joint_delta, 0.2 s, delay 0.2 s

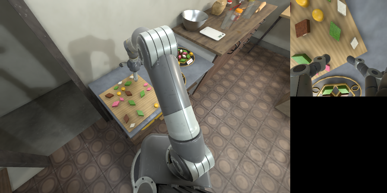R joints -32 42 -8 85 -9 59 -6, 634 283 93, 5 1 -100, 98 21 5, 43, tips 0 -34 176, 30 124 157, 0 32 178, -30 124 157. Torso joints 728. Camera 9 162 783, 53 4 -84, 7 -100 0

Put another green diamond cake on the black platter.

R425526471482523499620501t500500500i500500500m500500500r500499501
